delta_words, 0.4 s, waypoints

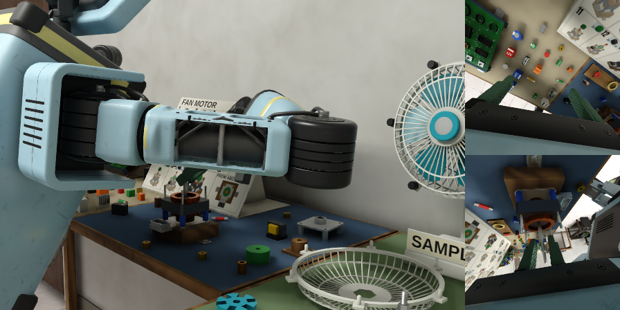R -94 244 1128, -63 65 42, -55 1 -84, 22. L -340 200 1467, 0 100 0, 88 0 -48, 110. Base. Camera 371, 0 17 99, 100 -1 0

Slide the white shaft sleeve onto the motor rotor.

R up 40 L right 6 up 4 away 14 ccw 19 close 37 B500500500
